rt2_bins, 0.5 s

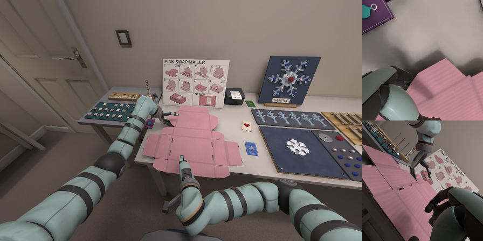R 395 32 30, 43 8 -90, 89 16 43, 29, tips 13 11 90, 13 68 91, 5 37 63. L 676 103 49, 33 -89 -31, 2 -32 95, 44, tips 13 -11 104, 18 -67 105, 4 -68 105. Base. Camera 181 10 534, 70 8 -71, 10 -99 -2

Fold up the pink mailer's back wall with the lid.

0 169 92 134 144 179 127 164 128 128 128 128 128 128 128 128 128 128 128 128 128 128 128 115 128 128 128 127 128 128 128 128 128 128 128 128
